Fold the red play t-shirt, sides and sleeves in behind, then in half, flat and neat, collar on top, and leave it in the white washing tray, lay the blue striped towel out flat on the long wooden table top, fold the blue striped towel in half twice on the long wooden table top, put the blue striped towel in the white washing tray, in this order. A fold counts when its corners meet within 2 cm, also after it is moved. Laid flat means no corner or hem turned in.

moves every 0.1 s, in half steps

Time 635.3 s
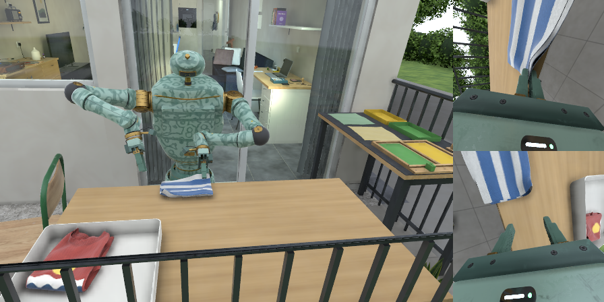C527 R421650502533582453510447416060e339585554 L482670520511553416493585552005e545626549

hold
hold
hold
R502500503
R509502508504500495500
R519504519510500490500
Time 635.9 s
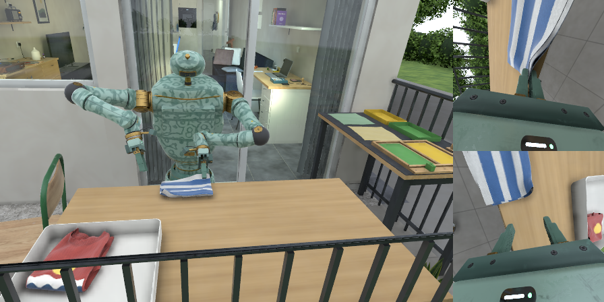C527 R422651503534582454509449415060e339585554 L482670520510553416493585552005e545626549

R529504529515500484500e503500498
R539502536521500477500e503498498
R546500543526502471500e497502500
R553496548530504466500e499506498
R559488553533506461500e500508500
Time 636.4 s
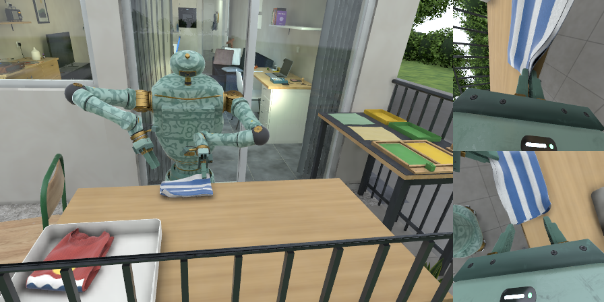C527 R434651514554580472497469405060e340586554 L482670520511553416493585552005e545626549

R566478556538508454500e498510497
R567468555543512451500e499510496
R567456547547518446500e502510496
R564446537550524443500e498514497
R559438523553528444500e501514494
